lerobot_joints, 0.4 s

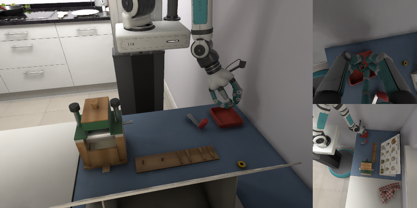R joints -37 34 137 -18 -28 121, 421 320 84, 38 47 -80, 48 -84 -27, 23, tips 0 -18 145, 15 -5 144, 10 14 144, -9 21 146, -20 -11 146. Torso joints 719. Base. Camera 967 -90 534, -79 15 -60, 19 98 -1
{"j1.pos": -37.0, "j2.pos": 33.8, "j3.pos": 137.0, "j4.pos": -18.3, "j5.pos": -28.4, "j6.pos": 120.8, "grip.pos": 15, "thumb_x.pos": 0.0, "thumb_y.pos": -18.3, "thumb_z.pos": 144.8, "index_x.pos": 14.6, "index_y.pos": -4.7, "index_z.pos": 144.3, "middle_x.pos": 10.0, "middle_y.pos": 13.9, "middle_z.pos": 144.4, "ring_x.pos": -9.4, "ring_y.pos": 21.2, "ring_z.pos": 146.2, "little_x.pos": -19.8, "little_y.pos": -11.2, "little_z.pos": 146.1, "t1.pos": 719.3, "forward.pos": 0.0, "left.pos": 0.0, "turn_left.pos": 0.0}

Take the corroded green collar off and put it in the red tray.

{"j1.pos": -37.7, "j2.pos": 38.1, "j3.pos": 133.8, "j4.pos": -14.3, "j5.pos": -29.4, "j6.pos": 119.5, "grip.pos": 13, "thumb_x.pos": 0.0, "thumb_y.pos": -18.4, "thumb_z.pos": 144.8, "index_x.pos": 14.5, "index_y.pos": -4.7, "index_z.pos": 144.4, "middle_x.pos": 10.5, "middle_y.pos": 14.7, "middle_z.pos": 144.3, "ring_x.pos": -10.7, "ring_y.pos": 15.0, "ring_z.pos": 144.7, "little_x.pos": -17.1, "little_y.pos": -5.7, "little_z.pos": 144.8, "t1.pos": 719.3, "forward.pos": 0.1, "left.pos": -0.2, "turn_left.pos": 0.0}
